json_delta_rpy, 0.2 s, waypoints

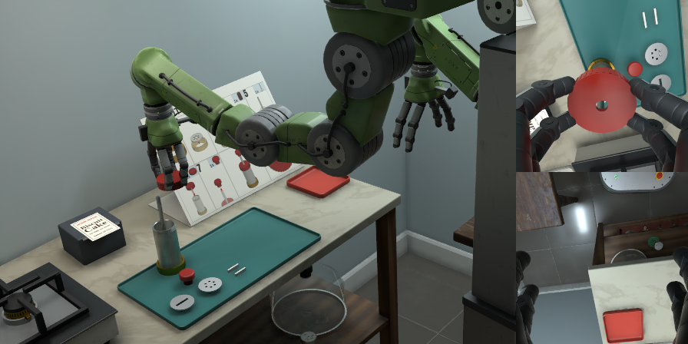R 324 -215 220, 0 0 -100, 0 100 0, 126, tips 18 -74 147, 18 74 147, -18 74 147, -18 -74 147. L 584 322 232, 0 0 -100, -98 21 0, 46, tips 19 31 146, 18 -32 146, -18 -31 146, -18 31 146. Base. Camera -708 996 947, 73 -51 -45, -61 -78 -10

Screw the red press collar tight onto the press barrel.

{"right": {"position": {"x": 0.2, "y": 0.3, "z": -0.1}}, "left": {"position": {"x": 6.2, "y": 28.6, "z": -0.8}, "rotation": {"roll": 0.3, "pitch": 0.3, "yaw": 17.2}, "grip": 0.25, "thumb": {"thumb_x": -0.5, "thumb_y": -27.8, "thumb_z": -10.4}, "index": {"index_x": 0.0, "index_y": 40.5, "index_z": -17.2}, "middle": {"middle_x": 0.0, "middle_y": 40.1, "middle_z": -17.5}, "ring": {"ring_x": 0.0, "ring_y": -40.3, "ring_z": -17.2}}, "base": {"forward": -0.1, "left": 0.2, "turn_left": 0.0}}
